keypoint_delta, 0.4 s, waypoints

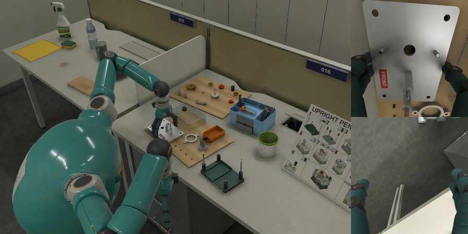R -98 971 843, 0 100 0, -6 0 100, 126, tips 0 -75 146, 12 74 147, -12 74 147. L -129 1170 1490, 0 100 0, 79 0 62, 104, tips 0 59 147, 12 -61 148, -12 -62 148. Base. Camera 1196, -4 59 81, 100 7 0

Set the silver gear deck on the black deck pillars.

R500500500 L501478501487500490511499508t500474500i500523501m500521502 B500500500
